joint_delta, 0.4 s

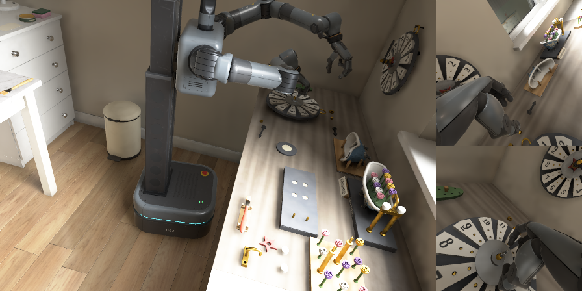R joints 87 19 -84 93 50 -80 98, 554 166 844, -1 3 -100, 100 1 -1, 24, tips 17 18 108, 26 74 109, 6 44 75, -13 41 66. L joints 101 59 -81 94 95 -57 25, 661 61 1032, 1 0 -100, -82 57 -1, 41, tips 17 -18 124, 26 -76 124, 6 -75 125, -13 -40 66. Torso joints 529. Base. Camera 117 -1282 1530, 5 80 -60, 99 5 15

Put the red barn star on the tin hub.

R484622521656518389611499t500500500i500501500m500500500r500500500 L501500500500501499500499t500501500i500501500r500500500 T499 B500500500
